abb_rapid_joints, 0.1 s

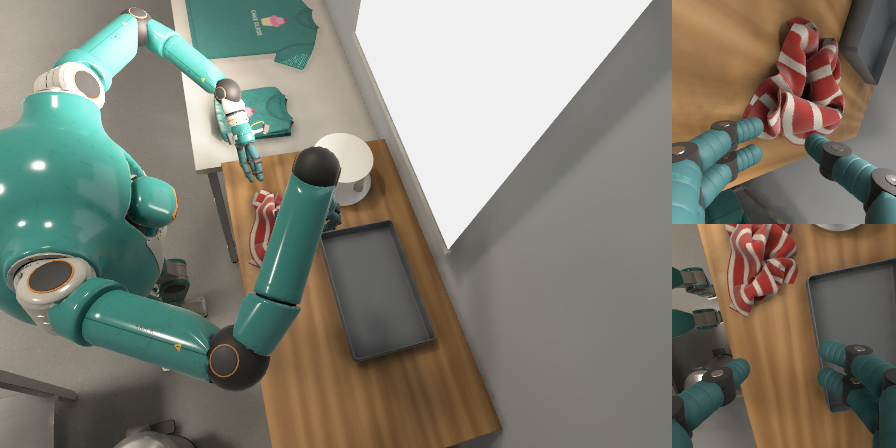R joints 97 59 -53 94 106 -104 69, 461 -157 308, 2 14 -99, 99 -13 0, 52, tips 0 -35 145, 12 34 147, -12 33 146. L joints 40 76 -47 120 -73 37 -39, 393 142 71, 17 -76 -62, 24 -58 78, 31, tips 0 25 145, 12 -24 147, -12 -24 146. Torso joints 481. Base. Camera 334 -547 1059, 21 44 -87, 96 -25 11
T_ROB_R: MoveAbsJ [96.9,59.5,-52.7,94.2,105.6,-104.3,68.6], vmax, fine, tool0;
T_ROB_R: g_MoveTo 51.8;
T_ROB_R: Set_thumb [0.0,-34.9,145.1];
T_ROB_R: Set_index [11.5,34.4,146.7];
T_ROB_R: Set_middle [-11.5,33.5,146.4];
T_ROB_L: MoveAbsJ [40.2,75.7,-47.2,119.8,-73.2,37.5,-39.4], vmax, fine, tool0;
T_ROB_L: g_MoveTo 31.5;
T_ROB_L: Set_thumb [0.0,24.6,145.2];
T_ROB_L: Set_index [11.5,-23.8,146.9];
T_ROB_L: Set_middle [-11.5,-24.1,146.1];
Set_torso [481.2];
Set_base [0.0,0.0,0.0];

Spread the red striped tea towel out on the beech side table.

T_ROB_R: g_MoveTo 52.0;
T_ROB_R: Set_thumb [0.0,-35.2,145.1];
T_ROB_R: Set_index [11.5,34.5,146.5];
T_ROB_R: Set_middle [-11.5,33.8,146.4];
T_ROB_L: MoveAbsJ [36.2,73.2,-45.7,117.7,-71.0,36.1,-50.0], vmax, fine, tool0;
T_ROB_L: g_MoveTo 31.8;
T_ROB_L: Set_thumb [0.0,24.9,145.3];
T_ROB_L: Set_index [11.5,-23.7,146.5];
T_ROB_L: Set_middle [-11.5,-24.5,146.2];
Set_base [0.2,0.0,0.0];
